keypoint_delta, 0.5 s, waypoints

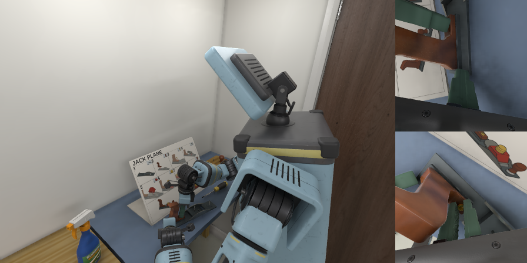R -34 723 806, -9 99 -6, -6 6 100, 10. L -87 739 730, -15 58 80, 11 82 -57, 0. Base. Camera 760, 2 36 93, 100 -6 0

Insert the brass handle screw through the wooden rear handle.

R500500499478499516524501484 L500502500500502500500502500
